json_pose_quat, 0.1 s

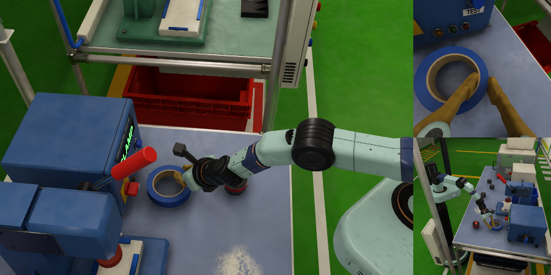R 512 225 36, 67 6 -74, 9 -100 0, 15. Camera 15 542 903, 50 -39 -78, -63 -78 -1
{"arm": {"position": [0.512, 0.225, 0.036], "rotation": [0.018, -0.933, -0.041, -0.358], "gripper": 0.015}}

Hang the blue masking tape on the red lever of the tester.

{"arm": {"position": [0.499, 0.220, 0.075], "rotation": [0.038, -0.929, -0.027, -0.367], "gripper": 0.000}}
